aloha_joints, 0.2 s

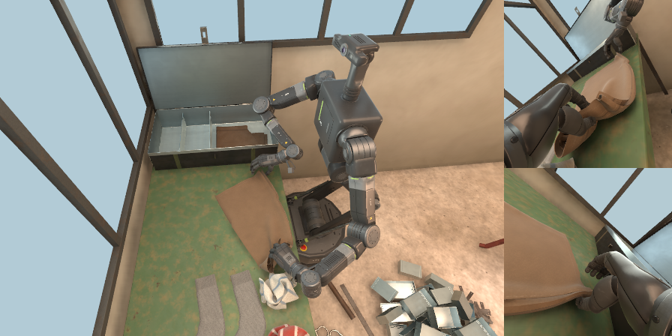R joints 65 11 -114 118 2 -110 117, 358 4 839, 37 -3 -93, 92 -8 38, 53, tips 15 13 125, 21 81 125, 4 80 125, -12 81 122, -27 83 110. L joints -6 39 31 79 104 -94 -87, 331 434 840, 24 -44 -86, -42 76 -50, 4, tips 15 -36 124, 22 -54 126, 10 -56 128, -13 -47 122, -27 -49 109. Torso joints 321. Base. Camera 489 870 1933, -7 -64 -77, -99 11 0
[-0.109, 0.684, 0.546, 1.381, 1.822, -1.634, -1.519, 0.04, 0.015, -0.036, 0.124, 0.022, -0.054, 0.126, 0.010, -0.056, 0.128, -0.013, -0.047, 0.122, -0.027, -0.049, 0.109, 1.131, 0.195, -1.993, 2.059, 0.027, -1.918, 2.042, 0.55, 0.015, 0.013, 0.125, 0.021, 0.081, 0.125, 0.004, 0.080, 0.125, -0.012, 0.081, 0.122, -0.027, 0.083, 0.110, 0.321, 0.000, 0.000, 0.000]

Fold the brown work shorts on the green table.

[-0.109, 0.685, 0.546, 1.381, 1.821, -1.633, -1.519, 0.00, 0.021, -0.075, 0.103, 0.019, -0.030, 0.115, 0.005, -0.039, 0.119, -0.013, -0.048, 0.121, -0.027, -0.049, 0.109, 1.130, 0.193, -1.991, 2.056, 0.027, -1.918, 2.040, 0.55, 0.015, 0.013, 0.125, 0.021, 0.080, 0.125, 0.004, 0.081, 0.126, -0.013, 0.081, 0.122, -0.027, 0.083, 0.110, 0.321, 0.000, 0.000, 0.000]
